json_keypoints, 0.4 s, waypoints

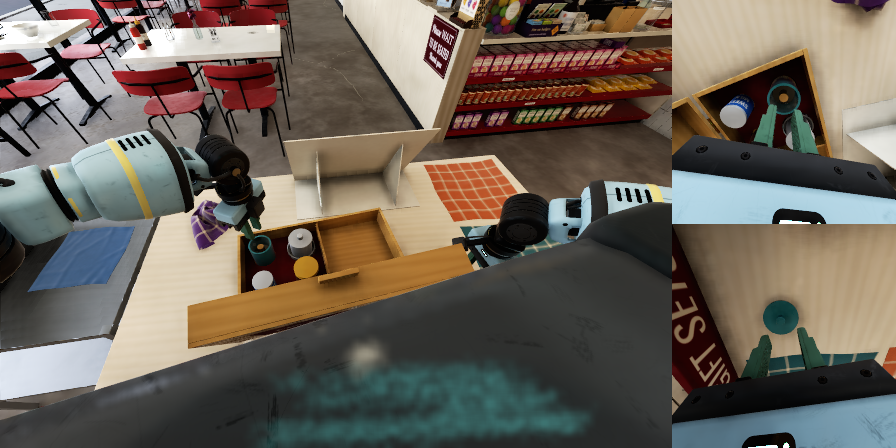R 269 -420 79, -1 0 -100, 100 -4 -1, 37. L 511 65 143, 1 1 -100, 80 -59 0, 22. Base. Head -17 52. Camera 105 -22 622, 59 -18 -78, -30 -96 0
{"right": {"points": [270.1, -420.5, 199.2, 240.7, -419.1, 79.4, 298.1, -421.2, 79.0]}, "left": {"points": [509.6, 63.7, 262.5, 527.7, 52.2, 142.6, 494.1, 77.1, 142.4]}, "base": [0.0, 0.0, 0.000], "head": [-0.301, 0.900]}

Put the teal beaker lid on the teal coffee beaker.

{"right": {"points": [266.7, -415.8, 173.9, 238.6, -414.0, 53.7, 296.1, -415.6, 54.0]}, "left": {"points": [531.3, 122.9, 279.8, 549.5, 98.3, 160.0, 515.5, 147.5, 159.6]}, "base": [0.0, 0.0, 0.001], "head": [-0.302, 0.899]}
